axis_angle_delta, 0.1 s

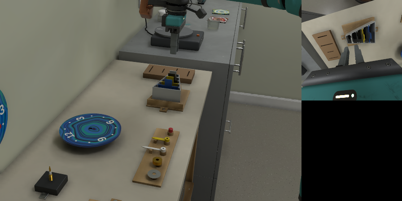R 627 6 168, 0 0 -100, -55 84 0, 18. Camera -171 854 568, 65 -61 -46, -67 -74 3

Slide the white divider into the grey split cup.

position: 0.0 0.0 2.7; rotation: -0.07 1.00 -0.04 0.1
